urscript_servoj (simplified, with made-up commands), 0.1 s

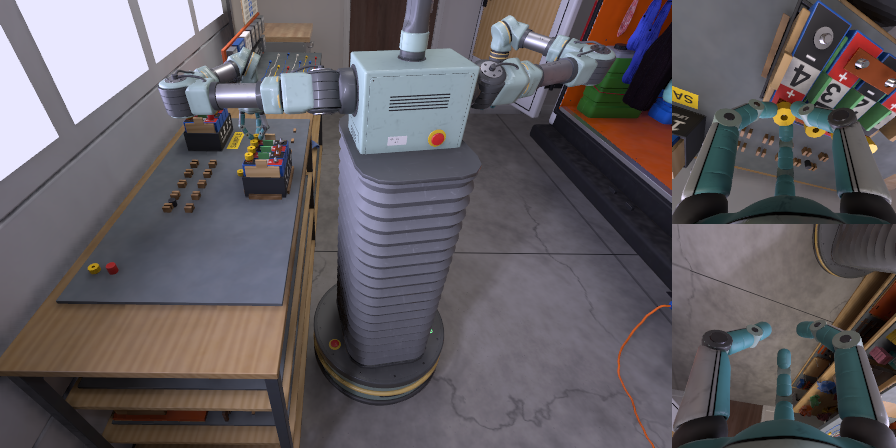R joints 117 85 -105 125 -123 122 108, 328 -421 232, 0 0 -100, 33 94 0, 34, tips 0 -25 146, 22 12 147, -22 12 147. L joints 64 83 -63 125 -129 113 -130, 341 414 161, 0 0 -100, -69 -72 0, 19, tips 0 17 146, 14 -9 145, -17 -7 147. Torso joints 380. Base. Camera -864 331 729, 76 -13 -64, -16 -99 1
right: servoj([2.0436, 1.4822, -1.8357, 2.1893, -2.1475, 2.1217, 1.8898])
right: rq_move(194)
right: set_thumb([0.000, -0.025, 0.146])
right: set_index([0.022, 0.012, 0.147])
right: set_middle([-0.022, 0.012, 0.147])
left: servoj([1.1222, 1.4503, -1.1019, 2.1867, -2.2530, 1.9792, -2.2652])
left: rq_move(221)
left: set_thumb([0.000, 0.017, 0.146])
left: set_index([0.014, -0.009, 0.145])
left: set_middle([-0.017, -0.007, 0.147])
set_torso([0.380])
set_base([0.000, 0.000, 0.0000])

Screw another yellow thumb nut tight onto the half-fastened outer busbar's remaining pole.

right: servoj([2.0437, 1.4818, -1.8355, 2.1900, -2.1474, 2.1219, 1.8907])
right: rq_move(193)
right: set_index([0.022, 0.013, 0.147])
right: set_middle([-0.022, 0.013, 0.147])
left: servoj([1.1385, 1.4530, -1.1204, 2.1827, -2.2498, 1.9749, -2.5824])
left: rq_move(247)
left: set_thumb([0.000, -0.001, 0.136])
left: set_index([-0.003, 0.009, 0.132])
left: set_middle([0.013, 0.000, 0.130])
set_base([0.000, 0.000, 0.0003])
